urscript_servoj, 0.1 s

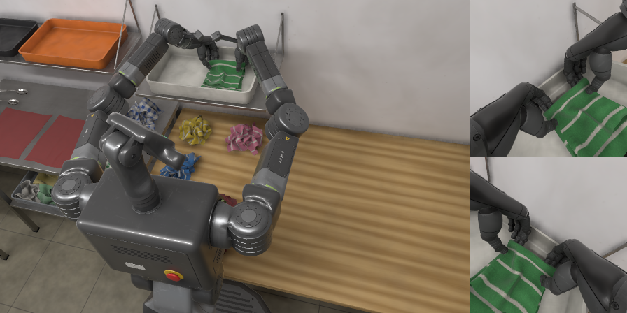R joints 88 7 -60 48 61 -70 31, 683 -19 396, -2 24 -97, 99 15 2, 22, tips 15 28 124, 21 66 125, 4 66 125, -12 66 122, -27 68 110. L joints 88 15 -62 48 73 -69 17, 685 82 396, -5 -24 -97, -96 27 -2, 22, tips 15 -28 124, 21 -65 126, 4 -66 126, -13 -66 122, -28 -68 110. Torso joints 389. Base. Camera -397 -377 1293, 59 23 -78, 25 -96 -10
servoj([1.5301, 0.1304, -1.0454, 0.8319, 1.0615, -1.2200, 0.5466]) # right
rq_move(196) # right
set_thumb([0.015, 0.028, 0.124]) # right
set_index([0.021, 0.066, 0.125]) # right
set_middle([0.004, 0.066, 0.125]) # right
set_ring([-0.012, 0.066, 0.122]) # right
set_little([-0.027, 0.068, 0.110]) # right
servoj([1.5410, 0.2673, -1.0801, 0.8355, 1.2663, -1.1958, 0.2998]) # left
rq_move(196) # left
set_thumb([0.015, -0.028, 0.124]) # left
set_index([0.021, -0.065, 0.126]) # left
set_middle([0.004, -0.066, 0.126]) # left
set_ring([-0.013, -0.066, 0.122]) # left
set_little([-0.028, -0.068, 0.110]) # left
set_torso([0.389])
set_base([0.000, 0.000, 0.0000])

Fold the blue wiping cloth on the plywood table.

servoj([1.5564, 0.1114, -1.0360, 0.7837, 1.0705, -1.2267, 0.5203]) # right
rq_move(195) # right
set_thumb([0.015, 0.028, 0.125]) # right
set_little([-0.027, 0.067, 0.110]) # right
servoj([1.5666, 0.2483, -1.0718, 0.7879, 1.2736, -1.2084, 0.2747]) # left
set_thumb([0.014, -0.028, 0.125]) # left
set_index([0.021, -0.066, 0.125]) # left
set_middle([0.004, -0.066, 0.125]) # left
set_base([0.000, 0.000, 0.0002])
